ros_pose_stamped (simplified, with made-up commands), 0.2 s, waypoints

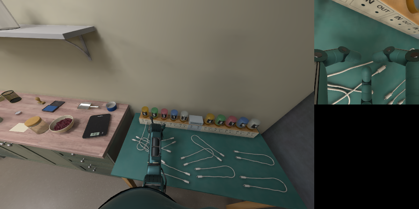R 529 -248 67, 17 -57 -80, -71 -63 30, 22, tips 0 -19 137, 16 9 136, -17 10 136. Base. Head -23 43. Camera 107 -32 801, 68 -28 -68, -39 -92 0
pose: {position: {x: 0.5293, y: -0.2478, z: 0.0672}, orientation: {x: 0.883, y: -0.351, z: 0.194, w: 0.245}}
gripper: {position: 0.0218}
thumb: {thumb_x: 0.0000, thumb_y: -0.0192, thumb_z: 0.1365}
index: {index_x: 0.0162, index_y: 0.0094, index_z: 0.1362}
middle: {middle_x: -0.0171, middle_y: 0.0099, middle_z: 0.1362}
base: {forward: 0.0000, left: 0.0000, turn_left: 0.000}
head: {pan: -0.398, tilt: 0.748}

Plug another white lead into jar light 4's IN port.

pose: {position: {x: 0.5076, y: -0.2634, z: 0.0621}, orientation: {x: 0.851, y: -0.423, z: 0.173, w: 0.260}}
gripper: {position: 0.0219}
thumb: {thumb_x: 0.0000, thumb_y: -0.0189, thumb_z: 0.1365}
index: {index_x: 0.0163, index_y: 0.0095, index_z: 0.1362}
middle: {middle_x: -0.0168, middle_y: 0.0104, middle_z: 0.1361}
